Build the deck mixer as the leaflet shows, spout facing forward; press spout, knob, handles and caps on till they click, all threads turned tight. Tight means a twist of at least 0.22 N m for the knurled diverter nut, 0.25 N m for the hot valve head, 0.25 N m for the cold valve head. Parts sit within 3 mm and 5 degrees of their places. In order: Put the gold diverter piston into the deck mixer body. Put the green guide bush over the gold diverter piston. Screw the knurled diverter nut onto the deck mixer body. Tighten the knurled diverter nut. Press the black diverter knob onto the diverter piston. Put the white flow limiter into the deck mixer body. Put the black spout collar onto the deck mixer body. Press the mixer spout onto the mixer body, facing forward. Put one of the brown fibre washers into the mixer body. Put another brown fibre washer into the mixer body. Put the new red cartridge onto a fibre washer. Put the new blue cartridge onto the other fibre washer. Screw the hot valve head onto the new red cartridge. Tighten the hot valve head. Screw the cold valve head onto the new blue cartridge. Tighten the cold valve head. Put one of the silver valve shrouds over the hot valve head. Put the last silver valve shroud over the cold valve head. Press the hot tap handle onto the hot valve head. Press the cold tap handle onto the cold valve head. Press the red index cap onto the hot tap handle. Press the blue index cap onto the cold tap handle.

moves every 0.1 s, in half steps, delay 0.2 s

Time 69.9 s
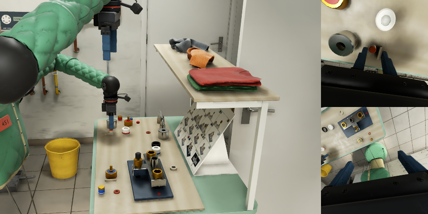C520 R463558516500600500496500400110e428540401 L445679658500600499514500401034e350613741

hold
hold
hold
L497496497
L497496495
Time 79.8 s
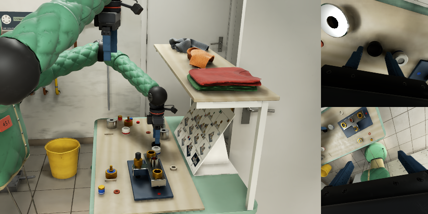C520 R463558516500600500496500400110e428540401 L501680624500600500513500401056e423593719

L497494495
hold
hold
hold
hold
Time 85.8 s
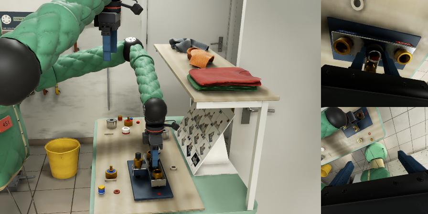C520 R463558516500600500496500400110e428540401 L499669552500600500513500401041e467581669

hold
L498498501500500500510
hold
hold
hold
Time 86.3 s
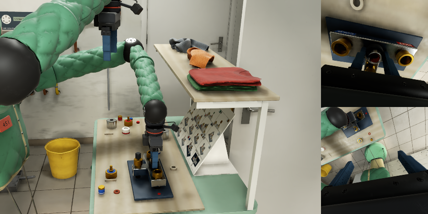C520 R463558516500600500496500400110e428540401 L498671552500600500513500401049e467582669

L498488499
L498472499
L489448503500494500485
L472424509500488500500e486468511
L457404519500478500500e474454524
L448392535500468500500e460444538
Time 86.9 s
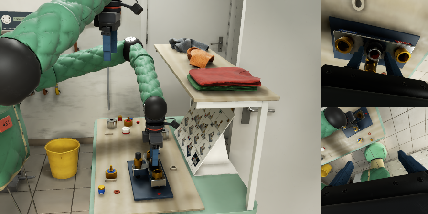C520 R463558516500600500496500400110e428540401 L498666552500600500515500401051e466580670

L446402557500460500500
L451414582500458500500
L459442605500458500500
L470466623500458500500e417508599
L481492628499458502500e415524598
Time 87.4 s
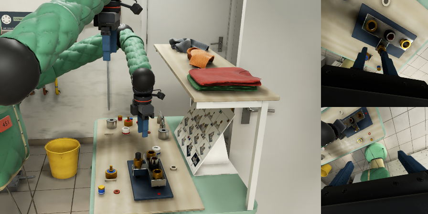C520 R463558516500600500496500400110e428540401 L486642563501600500542500409036e453567684

L490508628499458502500e415534592
L498522629500458500500e415542585
L504530628502458501500e417546576
L512536624502458501500e425552565
L517540620502458501500e429548556
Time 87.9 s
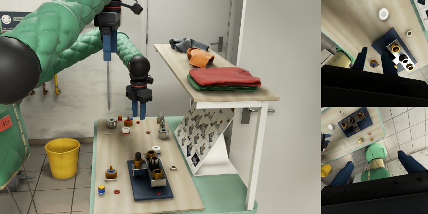C520 R463558516500600500496500400110e428540401 L482640596501600499573499432036e429572710

L522542617500460500500e434546547
L526542616500460500500e440548541
L530544617502458501500e449544533
L535544615502458499500e460534522
L543540610502460499500e470526516
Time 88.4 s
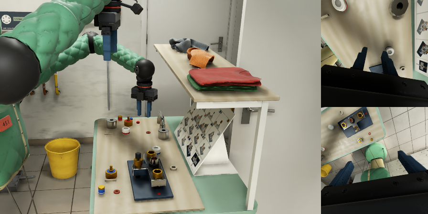C520 R463558516500600500496500400110e428540401 L488652632500600499595500467036e404588728

L550536606501460498500e480520511
L557532604500460500500
L562524595502462501500
L556512573502472499500
L540504543501486498500
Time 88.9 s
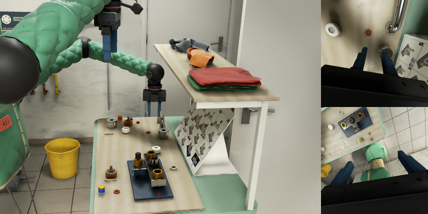C520 R463558516500600500496500400110e428540401 L500662658500600499600500501036e397593732

L520496518501496498500
L507494504
hold
hold
hold
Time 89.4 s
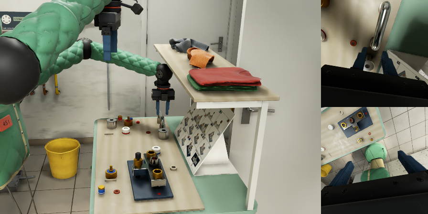C520 R463558516500600500496500400110e428540401 L509665669500600500599500514036e399594731

hold
hold
L497494495
hold
hold
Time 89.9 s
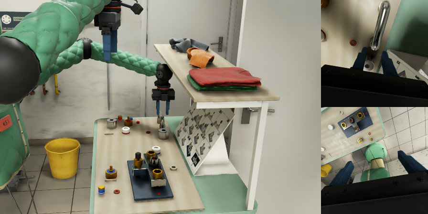C520 R463558516500600500496500400110e428540401 L509665669500600500599500514036e399593731

hold
L498522499
L498546499e519502493
L496558499
L496550499
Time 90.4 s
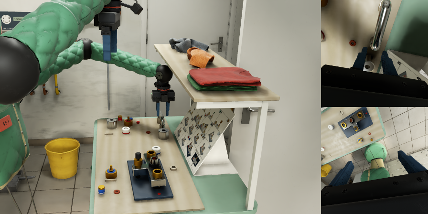C520 R463558516500600500496500400110e428540401 L509668669500600500599500514036e399594731

L496536499
L496514499
L499500498
hold
L499496498500498500476
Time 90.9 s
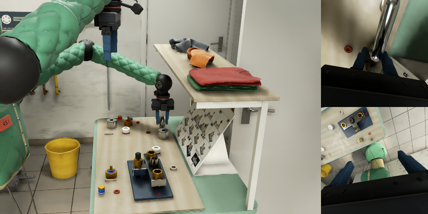C520 R463558516500600500496500400110e428540401 L509678669500600500599500514036e401596731

hold
hold
hold
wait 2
L496478499
L493458494500502500500
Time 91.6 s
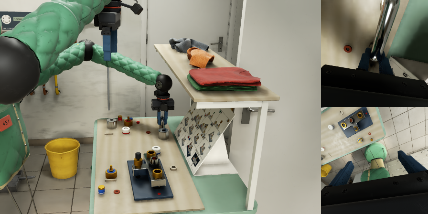C520 R463558516500600500496500400110e428540401 L509678669500600500599500515021e401596731

L477442470500510500500
L461438443502520501500e505484497
L456438416502534501500e520476489
L461442397500542500500e534472483
L467450384500548500500e552470473
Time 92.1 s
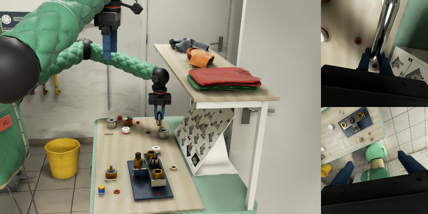C520 R463558516500600500496500400110e428540401 L504667662500600500600500505021e399594731

L473456378500550500500e564466467
L480466377502548501500e577466458
L485468375500548500500e586464448
L488472371500548500500e590466443
L492474371500548500500e594468436
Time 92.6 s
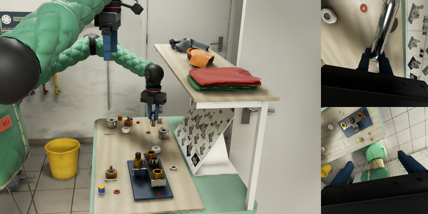C520 R463558516500600500496500400110e428540401 L497656631500600501593500462021e410586725

L495480374500546500500e593470431
L498482372500546500500e595472424
L500486371500548500500e595474417
L503488370500548500500e595478409
L504490374500546500500e590484406
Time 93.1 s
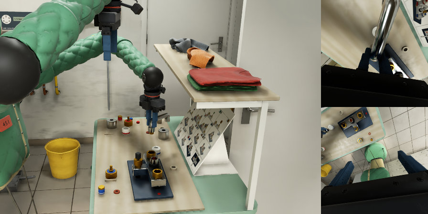C520 R463558516500600500496500400110e428540401 L496652598500600500568500427021e432577709

L504492372500548500500e590490399
L507494375498548499500e582494397
L508498379499544498500e577500395
L509502398501534498500e564506410
L505506426501522498500e547510431
